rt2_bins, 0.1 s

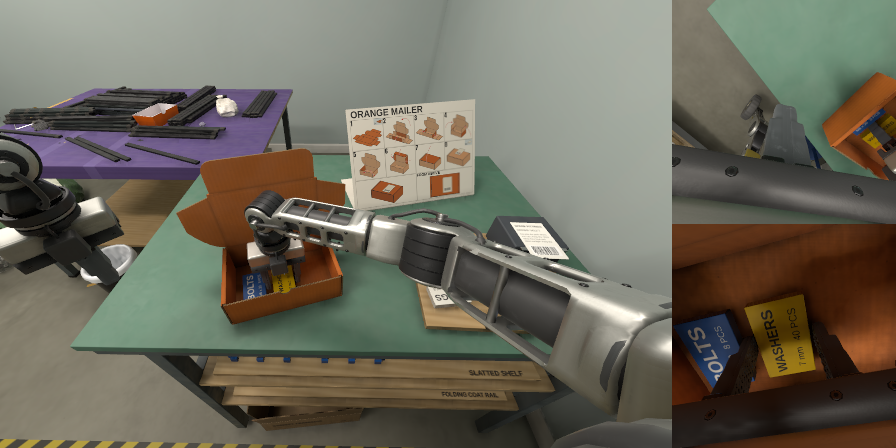R 498 5 17, 0 0 -100, 3 -100 0, 57. L 461 270 179, 1 -1 -100, 44 -90 1, 0. Base. Head -15 43. Camera 120 -22 524, 71 -19 -68, -26 -97 0

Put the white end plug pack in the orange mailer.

0 128 128 138 128 128 128 123 128 128 128 128 128 128 250 128 128 128 128 128
